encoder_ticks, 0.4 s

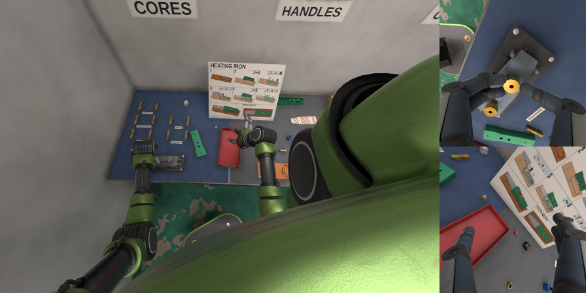R joints 28 -17 112 30 -78 18, 480 -350 151, 78 -25 -58, 19 -77 60, 126, tips 0 -75 146, 12 74 147, -12 74 147. L joints -18 13 72 -13 -49 -158, 576 78 48, -5 0 -100, 100 -3 -5, 20, tips 0 19 130, 12 -17 131, -12 -18 130. Torso joints 750. Base. Head -28 63. Camera 88 -31 945, 39 -21 -89, -48 -88 0
2368,1854,3321,2391,1156,2249,126,0,-75,146,12,74,147,-12,74,147,1844,2192,2869,1902,1488,245,20,0,19,130,12,-17,131,-12,-18,130,750,0,0,2048,1724,2767

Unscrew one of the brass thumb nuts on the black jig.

2368,1855,3321,2391,1156,2249,126,0,-75,146,12,74,147,-12,74,147,1828,2198,2860,1800,1446,433,3,0,14,127,12,-14,130,-12,-16,131,750,0,0,2048,1724,2767
